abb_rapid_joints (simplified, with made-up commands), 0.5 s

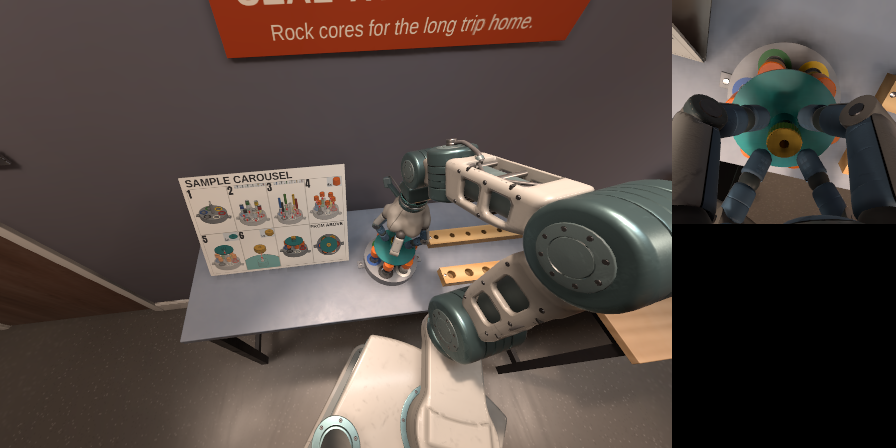R joints -19 -28 -8 134 0 54 128, 390 237 130, 0 0 -100, 16 -99 0, 43, tips 0 -31 157, 30 0 158, 0 31 158, -31 0 157. Torso joints 553. Base. Head 31 55. Camera 2 200 714, 49 29 -82, 51 -86 0
MoveAbsJ [-18.6,-28.4,-8.3,133.9,0.0,54.2,127.5], v10, fine, tool0;
g_MoveTo 42.6;
Set_thumb [0.0,-30.6,157.0];
Set_index [30.5,0.0,157.6];
Set_middle [0.0,31.0,157.7];
Set_ring [-30.5,0.0,157.4];
Set_torso [553.0];
Set_base [0.0,0.0,0.0];
Set_head [30.7,55.2];

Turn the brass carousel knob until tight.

MoveAbsJ [-10.7,-40.5,-5.5,130.9,0.2,54.5,70.0], v100, fine, tool0;
g_MoveTo 42.8;
Set_thumb [0.0,-31.2,157.1];
Set_middle [0.0,31.2,157.4];
Set_ring [-30.6,0.0,157.3];
